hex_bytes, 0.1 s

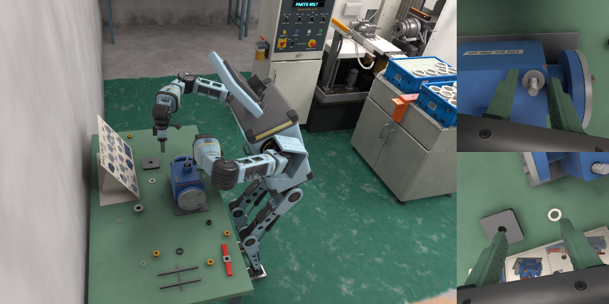R -249 1150 1434, 0 100 0, 17 0 -99, 59. L -40 1191 1274, -1 100 0, 1 0 -100, 33. Base. Camera 1357, 5 63 78, 100 -8 0

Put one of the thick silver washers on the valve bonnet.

80080080080080080075A7FF8007E5800800800B21800800800
